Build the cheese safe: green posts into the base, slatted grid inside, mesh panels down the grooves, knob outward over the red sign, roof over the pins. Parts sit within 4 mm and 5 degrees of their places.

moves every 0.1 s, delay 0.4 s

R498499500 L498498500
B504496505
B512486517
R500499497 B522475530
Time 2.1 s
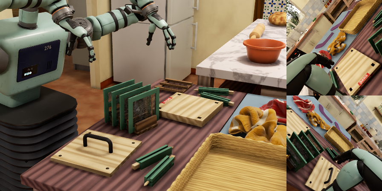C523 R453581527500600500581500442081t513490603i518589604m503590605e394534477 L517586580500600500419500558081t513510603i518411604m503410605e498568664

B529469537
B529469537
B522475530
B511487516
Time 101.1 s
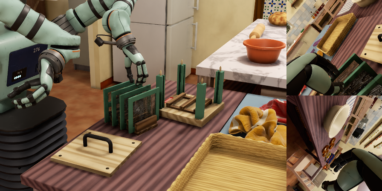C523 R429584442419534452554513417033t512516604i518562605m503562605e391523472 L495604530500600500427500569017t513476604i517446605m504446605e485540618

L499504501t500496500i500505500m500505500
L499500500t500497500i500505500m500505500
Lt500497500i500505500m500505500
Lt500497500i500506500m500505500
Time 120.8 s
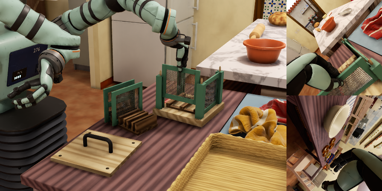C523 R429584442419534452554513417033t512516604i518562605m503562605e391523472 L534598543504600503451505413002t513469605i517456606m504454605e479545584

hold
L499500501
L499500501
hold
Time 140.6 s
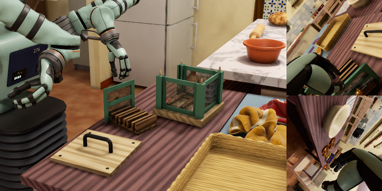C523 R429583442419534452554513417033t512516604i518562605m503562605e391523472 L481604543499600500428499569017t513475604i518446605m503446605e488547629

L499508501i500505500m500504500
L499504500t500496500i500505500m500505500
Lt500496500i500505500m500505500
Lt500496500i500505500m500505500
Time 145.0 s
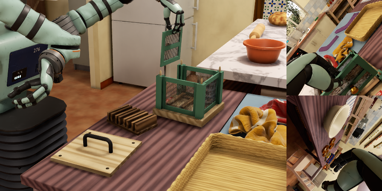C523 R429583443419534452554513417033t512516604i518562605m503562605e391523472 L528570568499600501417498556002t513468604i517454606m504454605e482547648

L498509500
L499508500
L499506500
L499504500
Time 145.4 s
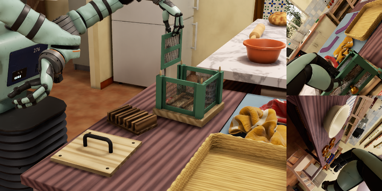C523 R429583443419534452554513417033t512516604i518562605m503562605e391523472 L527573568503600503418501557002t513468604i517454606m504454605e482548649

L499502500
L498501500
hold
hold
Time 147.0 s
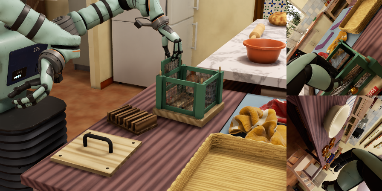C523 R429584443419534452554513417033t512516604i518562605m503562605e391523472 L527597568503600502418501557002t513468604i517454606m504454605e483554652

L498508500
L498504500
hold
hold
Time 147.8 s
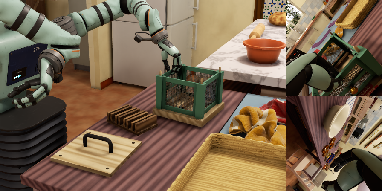C523 R429583443419534452554513417033t512516604i518562605m503562605e391523472 L527608568503600502418501557001t513468604i517455606m504454605e485558652

Lt500501500
L499498500t500502500i500498500m500498500
Lt500502500i500497500m500497500
R499499499 Lt500506500i500493500m500493500
R498499498 L499499500t500505500
L499500500t500503500
L498498500
L498488500
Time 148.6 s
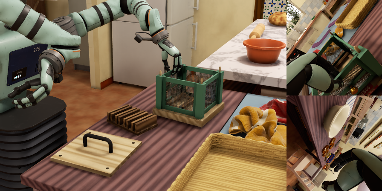C523 R429584443419534452554513417033t512516604i518562605m503562605e391523472 L527608568503600502418501557007t513471604i518452606m504452605e485558652

R499498500 L498478499
L495469495500502499500
L490464488500505500500
L482473475500510500500
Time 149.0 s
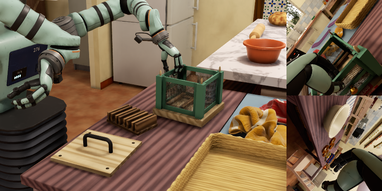C523 R429584442419534452554513417033t512516604i518562605m503562605e391523472 L527607568503600502418501557017t513475604i518446606m503446605e485558652

L473487463500514500500t500502500i500498500m500498500e508492475
L470500458500516501500t500505500i500495500m500495500e509494472
R499499500 L469508458500517501500e511501470
L469511458500517501500
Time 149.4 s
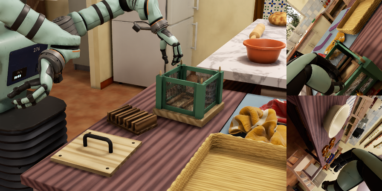C523 R429583442419534452554513417033t512516604i518562605m503562605e391523472 L525596565503600502420501560017t513475604i518446606m503446605e484555651

L469510458499516501500
L469510459499516501500
L469511459499517501500
L469511458499517500500
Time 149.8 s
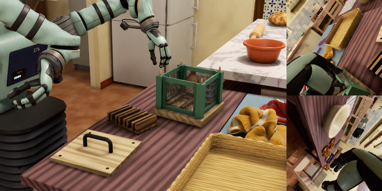C523 R429584442419534452554513417033t512516604i518562605m503562605e391523472 L513595548503600502437500577024t513479605i518442606m503442605e488552639

L470512458500516500500
L470511458499516501500
L469510459499516501500
L470511459499516501500e496514457
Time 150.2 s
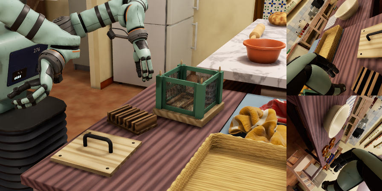C523 R429583442419534452554513417033t512516604i518562605m503562605e390523472 L499600529502600501458500591026t513480604i518441606m503441605e492555624

L470511459499517501500
L471511460499516500500
L473513463499515500500
L478516470499512501500
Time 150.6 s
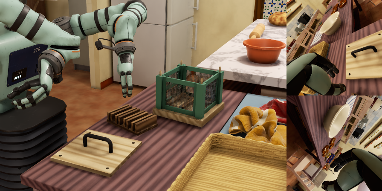C523 R429584442419534452554513417033t512516604i518562605m503562605e390523472 L486606510501600501482499598027t513480604i518441606m503441605e493560606

L484519479499508500500
L491518489499505500500
L496514496
L498507500
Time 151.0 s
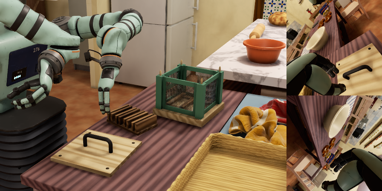C523 R429584442419534452554513417033t512516604i518562605m503562605e391523472 L473612492500600501507499600027t513480604i518441606m503441605e489567587

L499501501
hold
hold
hold
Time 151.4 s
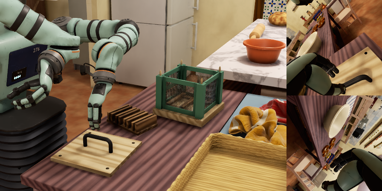C523 R429584442419534452554513417033t512516604i518562605m503562605e391523472 L469620485500600500516500599027t513480604i518441606m503441605e486574580

hold
R500498502 L501498503
R500498503
hold
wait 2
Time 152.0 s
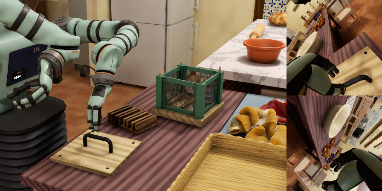C523 R429584442419534452554513417033t512516604i518562605m503562605e391523472 L469621485500600500516500599027t513480604i518441606m503441605e486574580

L500508502500501500500
L500518502
L499523502
L499524502t500496500i500504500m500503500
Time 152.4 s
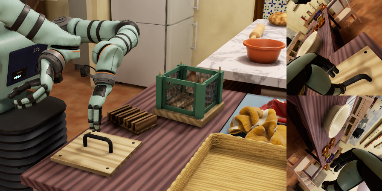C523 R429584442419534452554513417033t512516604i518562605m503562605e391523472 L469621485500600500516500599027t513480604i518441606m503441605e486574580

L499519501t500494500i500507500m500505500
L499513501e499507498
L499506502t500495500i500507500m500505500
Lt500496500i500507500m500505500
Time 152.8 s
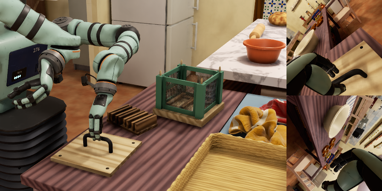C523 R429584442419534452554513417033t512516604i518562605m503562605e391523472 L469629485500600500516500599026t513480604i518441606m503441605e487579580

Lt500496500i500507499m500505500
Lt500496500i500507499m500505500
Lt500495500i500506500m500505500
Lt500495500m500505500
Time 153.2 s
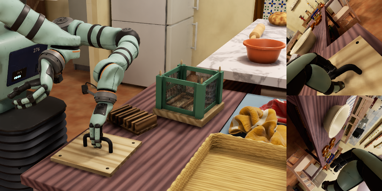C523 R429584442419534452554513417033t512516604i518562605m503562605e391523472 L469635485500600500516500599012t513473605i518450606m503448605e487582580

Lt500495500m500505500
Lt500495500i500501500m500505500
Lt500497499i500504499m500500499
Lt501494497i499507497m500500498
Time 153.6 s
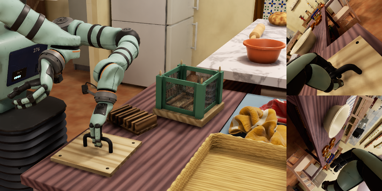C523 R429584442419534452554513417033t512516604i518562605m503562605e391523472 L469635485500600500516500599002t513469605i518456606m503453605e487582580

L500497501t501492496i499509496m500500498
L500490501i499508497
L499481501t501491497m500502500
L499470502i499508497
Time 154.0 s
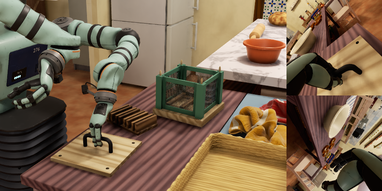C523 R429584442419534452554513417033t512516604i518562605m503562605e391523472 L469635485500600500516500599000t513466605i518456606m503457605e487582580

L499461502t502491497
L501451503500499500500
L504447507500497500500
L512451515500492500500
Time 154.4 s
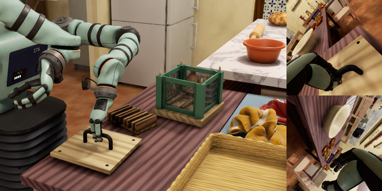C523 R429584442419534452554513417033t512516604i518562605m503562605e391523472 L469628485500600500516500599000t512465604i518457606m503458604e487578580

L521458523500488500500
L528468530500485500500
L532478533500482500500e507480533
L533483534500481500500e505481533
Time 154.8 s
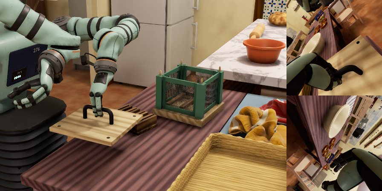C523 R429584442419534452554513417033t512516604i518562605m503562605e391523472 L471609487500600500513500599000t512465604i517458605m503458604e487569582

L533483535501481500500
L533483535501481500500
L533484534500481500500
L533484534500482500500
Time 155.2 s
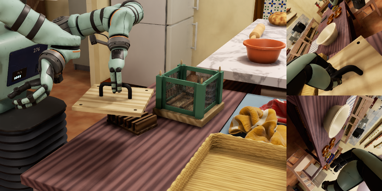C523 R429584442419534452554513417033t512516604i518562605m503562605e391523472 L484597500500600499488501599000t512465604i517458605m503458604e490558595

L533484534501482500500
L533484534501481499500t503491497
L532484534501481499500
L532484534500481500500i499509497
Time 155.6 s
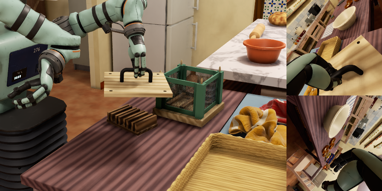C523 R429584442419534452554513417033t512516604i518562605m503562605e391523472 L499591515500600499460501591000t512465604i517458605m503458604e491552610

L533484534500481500500
L533484534501482499500
L533484534501481499500
L532484533500481500500e496494507
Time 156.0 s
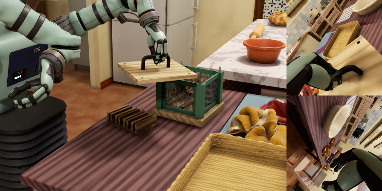C523 R429584442419534452554513417033t512516604i518562605m503562605e391523472 L514585530500600500435500576000t512465604i517458605m503458604e490548621

L531485533500482500500e496494506
L530493532501482499500
L527504528501484499500
L517517517500490499500
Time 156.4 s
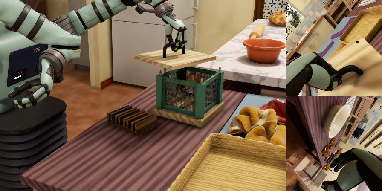C523 R429584442419534452554513417033t512516604i518562605m503562605e391523472 L530579545500600500416500554000t512466604i517458606m503458604e488546629

L506526507
L500524502500499500500
L498516500
L498507500
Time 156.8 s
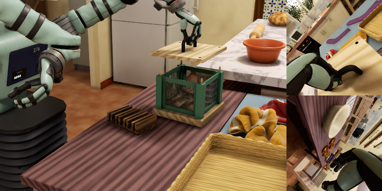C523 R429583442419534452554513417033t512516604i518562605m503562605e391523472 L543579558500600500405500531000t512466604i517458606m503458604e487545632

hold
hold
hold
hold
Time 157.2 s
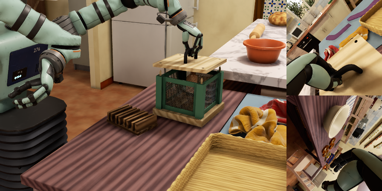C523 R429583442419534452554513417033t512516604i518562605m503562605e391523472 L544589559500600500404500530000t512466604i517458606m503458604e488549634

hold
L497497499
hold
hold
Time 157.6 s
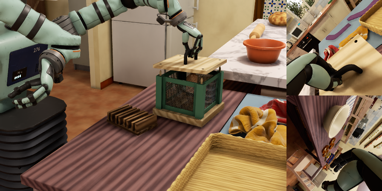C523 R429583442419534452554513417033t512516604i518562605m503562605e391523472 L544589559500600500405500530000t512466604i517458606m503458604e488549634

hold
L500501500501501502500
L501504500502502504500
L500505500502501503500
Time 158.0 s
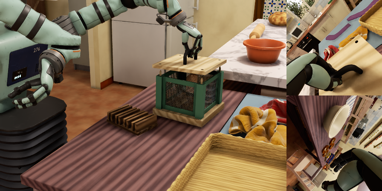C523 R429583442419534452554513417033t512516604i518562605m503562605e391523472 L543589559500600500405500530000t512466604i517458606m503458604e488549634

L499504500
L499503500
L498503501
L498501501
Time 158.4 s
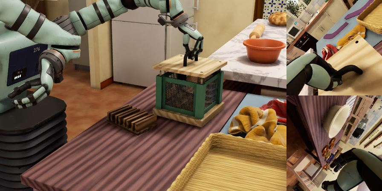C523 R429584442419534452554513417033t512516604i518562605m503562605e391523472 L544592559496600502405495531000t512466604i517458606m503458604e489550633

hold
hold
L499500500
L499502500
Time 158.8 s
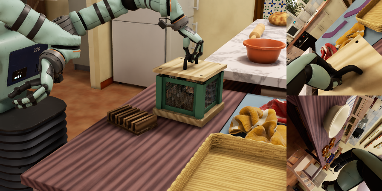C523 R429583442419534452554513417033t512516604i518562605m503562605e391523472 L544594559496600502405495531000t512466604i517458606m503458604e489551633

L499503500
L500503500
L500503501
L499502501
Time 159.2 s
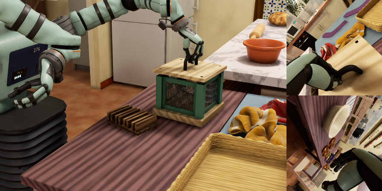C523 R429584442419534452554513417033t512516604i518562605m503562605e391523472 L544595559496600502405495531000t512466604i517458606m503458604e489551633

L499500501
hold
hold
L499501500t501493498i500507498
